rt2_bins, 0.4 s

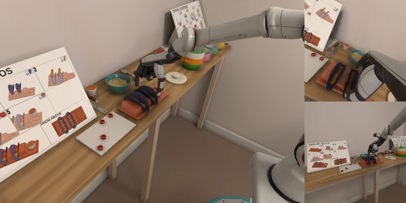R 688 -179 940, 5 18 -98, 96 -27 0, 64, tips 22 8 177, 21 124 178, 9 62 105, -14 57 94, -31 55 84. Base. Camera 425 604 1491, 23 -76 -60, -93 -35 9

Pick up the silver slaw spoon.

0 141 108 153 123 130 88 182 128 138 122 129 114 113 128 128 128 128 128 128 128 128 128 128 128 128
